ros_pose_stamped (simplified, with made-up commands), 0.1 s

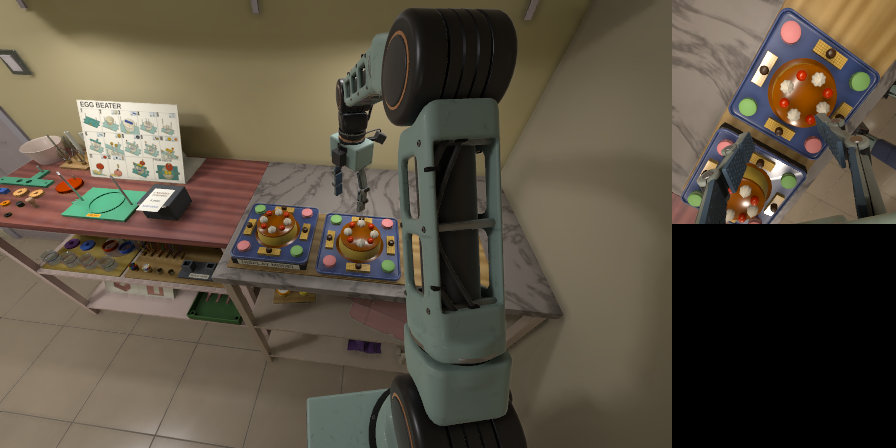R 578 30 191, -1 0 -100, -82 -57 1, 83. Base. Camera 0 127 695, 69 -7 -72, -10 -99 0
pose: {position: {x: 0.5778, y: 0.0305, z: 0.1909}, orientation: {x: 0.887, y: -0.462, z: -0.004, w: 0.002}}
gripper: {position: 0.0830}
base: {forward: 0.0000, left: 0.0000, turn_left: 0.000}

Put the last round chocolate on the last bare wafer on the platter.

pose: {position: {x: 0.5783, y: 0.0302, z: 0.1913}, orientation: {x: 0.889, y: -0.458, z: -0.003, w: 0.002}}
gripper: {position: 0.1158}
base: {forward: 0.0001, left: 0.0001, turn_left: 0.000}
